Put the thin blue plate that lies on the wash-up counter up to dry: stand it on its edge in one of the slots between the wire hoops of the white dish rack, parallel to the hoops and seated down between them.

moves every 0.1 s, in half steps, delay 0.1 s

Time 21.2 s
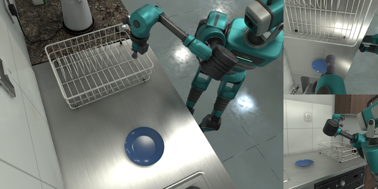C560 R511667394490599500566507575040e581640368

hold
R498502498
R494510488498494502500
R485522475496486502500e502500500
R476536457494478504500e502494502
R474550437488472506500e504498500
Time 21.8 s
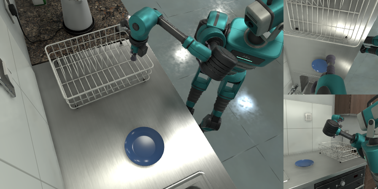C560 R509671390489599497561509579040e582640368

R475562417484468509500e506502498
R480570401480466511500e510502498
R490576388476466511500e512502498
R504578380472468511500e512502498
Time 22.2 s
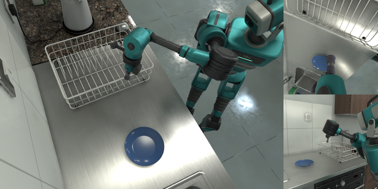C560 R504687367485597479536525590040e583641367

R518574377470474509500e516496499
R530570383470480507500e512498500
R540562393472484505500e518502497
R545554406476490503500e518502497
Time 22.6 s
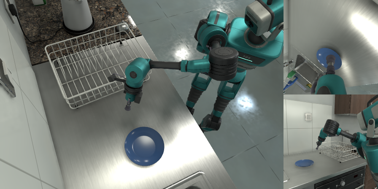C560 R509701344486590459521543588040e586641367

R543542424480494501500e512498500
R538534445486498498500e512498500
R529526463490500498500e510498500
R517514479494500500500e504500500
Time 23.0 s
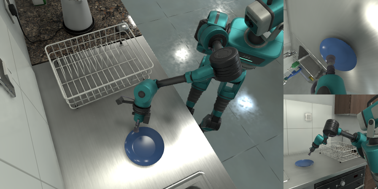C560 R518710329487584447518554582040e588641367

R508502492
hold
hold
hold
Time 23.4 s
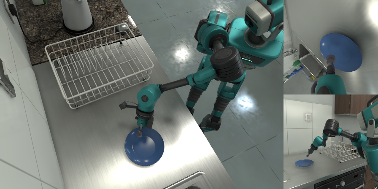C560 R519711328487583446517556581040e589640367

R498508496510498496460
R498514490520498489500
R496520490526498487500
R498524490530498487500
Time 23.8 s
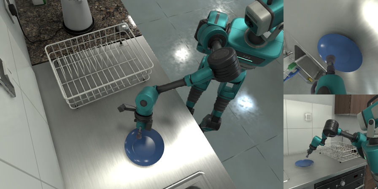C560 R519714326493590456519544588000e585642367

R498524490532498487500
R498526490531498485500
R498528492531498485500
R498530492532498487500
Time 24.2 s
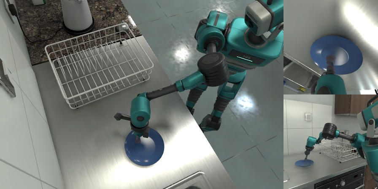C560 R518719324504598479521520596000e577649366

R498530494530498487500
R500528498526500487500
R500524500514500494500
R500518500504500498500
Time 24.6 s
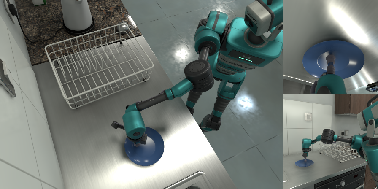C560 R518726323512599497521500598000e569658366

R500512500
R500510500
hold
hold
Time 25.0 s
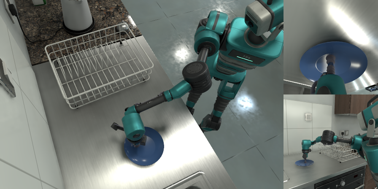C560 R518727323512599497521500598000e568659366

R500496500
R500484500498498500500
R498462502492496510500
R496442506487492522500
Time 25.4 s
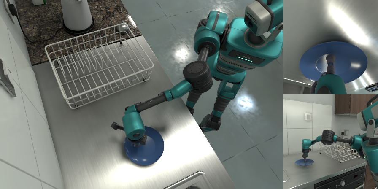C560 R518724323508600495520503598000e571656365

R492428512485490527500
R489426518485490529500e552434508
R485434525485490531500
R485446527487490528500
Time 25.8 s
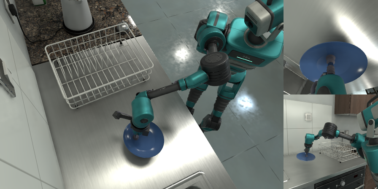C560 R515707328485597482508520598000e583643367

R491468516491494516500
R496492506
R498500500500500500500
hold
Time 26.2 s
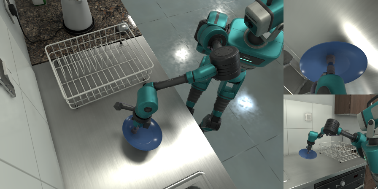C560 R514705329480596479506523597000e587639367

R500496502500500500500
R494478510498498506500
R487458522494496512500
R477438539493492520500
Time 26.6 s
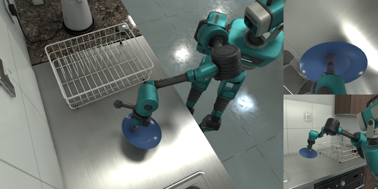C560 R513700332476594477503525597000e589637369

R468426551493490526500
R462426561493490528500
R458432566493492530500
R456438570495492532500
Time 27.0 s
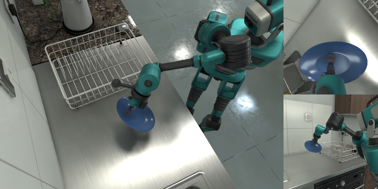C560 R504684345458585469490530595000e593628373

R455444574495492532500
R453452578495492532500
R451456580497492532500e484488509
R449464582499492532500e476496503
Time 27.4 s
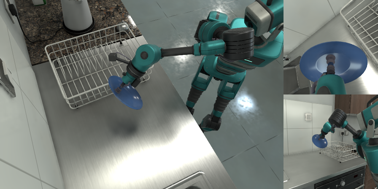C560 R494673362441572463477529593000e592624376

R447468582499492532500e466508495
R447474584499494532500e456516492
R447476584499494534500e446518494
R447484586499494534500e434522496
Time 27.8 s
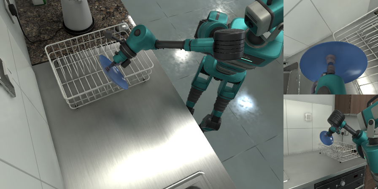C560 R480667383426552458464522591000e582626375

R445490586499496534500e424524503
R445494588499496534500e416526509
R445498588501496532500e409528519
R445502586499498534500e407530527
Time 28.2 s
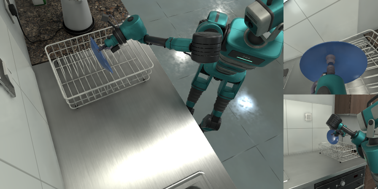C560 R470666400417535456458513590000e563632378

R447510584499498534500e403538537
R451516580499498532500e408540545
R457520572499498530500e420524555
R468520553497498524500e440494564
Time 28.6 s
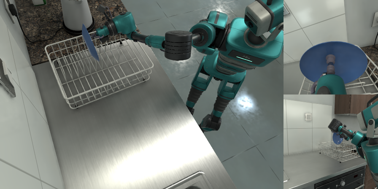C560 R458669417412513454454503589000e544639387

R479516535497498516500e460474563
R491510516498500508500e481484535
R498502504500500502500e494498510
hold
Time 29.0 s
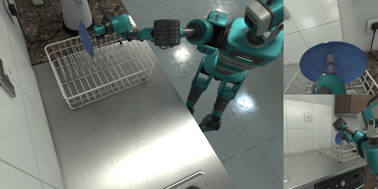C560 R455672422412505453453500589000e538636395

hold
R500500500
hold
R500510500e496498506
R502526500e493494514
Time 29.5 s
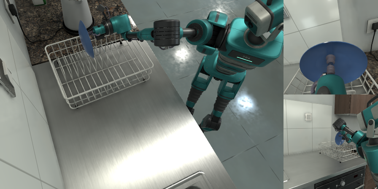C560 R456672422412505453453500588000e538636396

R502544502502500498500e485498525
R506556504e481496533
R506558502e479498535
R502554500e477504537
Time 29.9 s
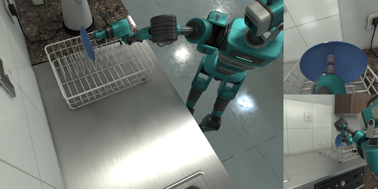C560 R456682422412506454454500589000e534636402

R500546500e479508531
R500538500e483510523
R498528498e487510516
R498520500e490508512
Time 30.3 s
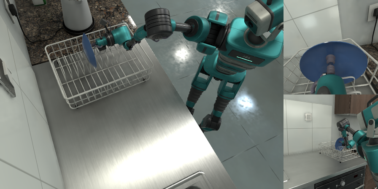C560 R456692422412506454453500589000e530638408

R500512500
hold
hold
R500502500
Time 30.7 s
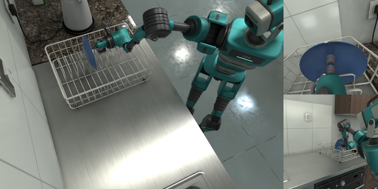C560 R456694422412506454453499588000e529638408

hold
R500502500498500500530
R502502500
hold
hold
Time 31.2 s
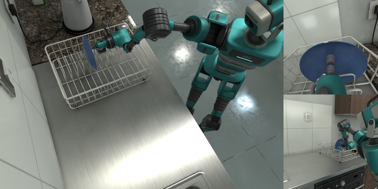C560 R456694422412505454453500589040e529638408

hold
hold
R502500502502500498500
R506500504
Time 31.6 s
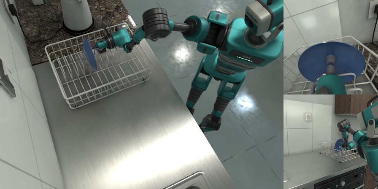C560 R456694422412506454453500588040e529638408

R514496507502500494500
R524486513504500490500
R531468515508500488500
R529446515509498484500
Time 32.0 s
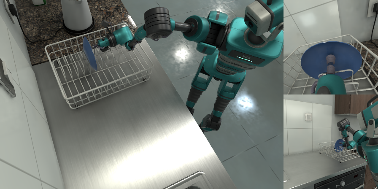C560 R460692425412512454453500588040e533634406

R524428513511498480500e549462462
R520420511511500478500
R514424507511502478500
R510436506509500482500
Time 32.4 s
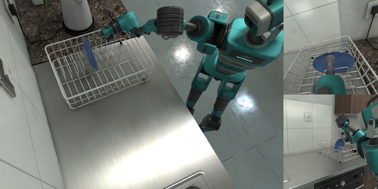C560 R466676427416529455453500588040e544625399

R506458504508500488500e526486487
R502482502e510500490
R500496500
hold
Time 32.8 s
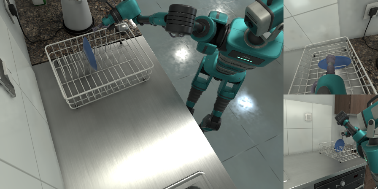C560 R467669428418538457453500588040e548623397

hold
hold
hold
hold
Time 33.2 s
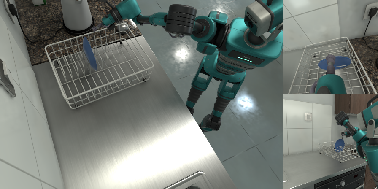C560 R467669428418537457453500588040e548623397

hold
hold
hold
hold
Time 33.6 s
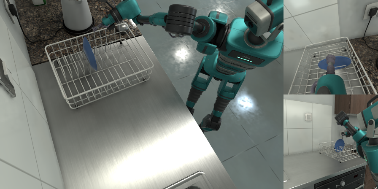C560 R467669428418537457453500588040e547623397

done
